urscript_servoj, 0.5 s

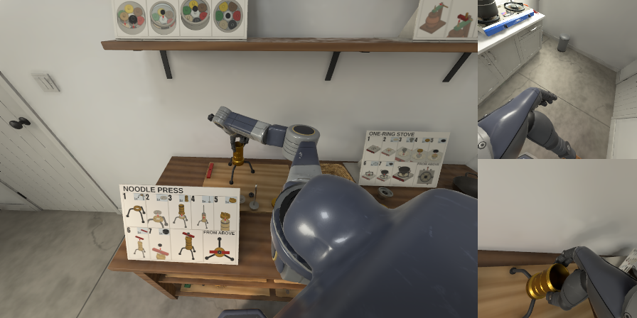R joints 57 86 -89 60 50 -87 89, 552 -547 206, 0 1 -100, 9 -100 -1, 47, tips 13 15 124, 24 77 125, 6 77 125, -10 41 57, -21 41 51. L joints 99 85 -41 110 81 -106 107, 366 458 433, 61 -37 -70, -10 -91 40, 96, tips 15 12 123, 21 -106 124, 4 -106 125, -13 -107 122, -28 -104 102. Torso joints 599. Base. Head -47 40. Camera 90 -61 689, 52 -56 -64, -73 -69 0
servoj([0.9956, 1.5096, -1.5615, 1.0458, 0.8738, -1.5243, 1.5575]) # right
rq_move(131) # right
set_thumb([0.013, 0.015, 0.124]) # right
set_index([0.024, 0.077, 0.125]) # right
set_middle([0.006, 0.077, 0.125]) # right
set_ring([-0.010, 0.041, 0.057]) # right
set_little([-0.021, 0.041, 0.051]) # right
servoj([1.7260, 1.4820, -0.7155, 1.9190, 1.4148, -1.8503, 1.8661]) # left
rq_move(0) # left
set_thumb([0.015, 0.012, 0.123]) # left
set_index([0.021, -0.106, 0.124]) # left
set_middle([0.004, -0.106, 0.125]) # left
set_ring([-0.013, -0.107, 0.122]) # left
set_little([-0.028, -0.104, 0.102]) # left
set_torso([0.599])
set_base([0.000, 0.000, 0.0000])
set_head([-0.8142, 0.7001])

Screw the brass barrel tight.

servoj([0.7609, 1.5099, -1.5256, 0.6664, 0.8919, -1.7466, 1.8415]) # right
rq_move(170) # right
set_thumb([0.019, 0.046, 0.116]) # right
set_index([0.023, 0.063, 0.123]) # right
set_middle([0.006, 0.065, 0.121]) # right
set_ring([-0.010, 0.042, 0.056]) # right
set_little([-0.021, 0.040, 0.051]) # right
servoj([1.7277, 1.4815, -0.7138, 1.9209, 1.4165, -1.8513, 1.8660]) # left
set_base([0.000, 0.000, 0.0001])
set_head([-0.8126, 0.7001])
